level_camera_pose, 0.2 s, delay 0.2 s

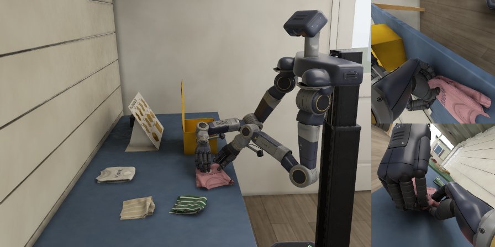R 71 697 1559, 0 90 -44, 0 -44 -90, 5, tips 16 39 123, 21 60 124, 4 60 125, -13 56 122, -27 58 109. L 129 693 1559, -72 63 -29, -2 -44 -90, 30, tips 15 -24 125, 21 -70 125, 4 -70 125, -12 -70 121, -27 -72 109. Base. Camera 728, -1 29 96, 100 4 0
R518674640500590456500456410005t500500500i500500500m500500500r500500500l500500500 L532673640428563471498456410030t500500500i500500500m500500500r500500500l500500500 B500500500

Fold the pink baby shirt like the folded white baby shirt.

R518674640500590456500456410000t501506498i500495498m500497499 L532673640428563471498456410044t500508500i500492500m500493500r500492500l500493500
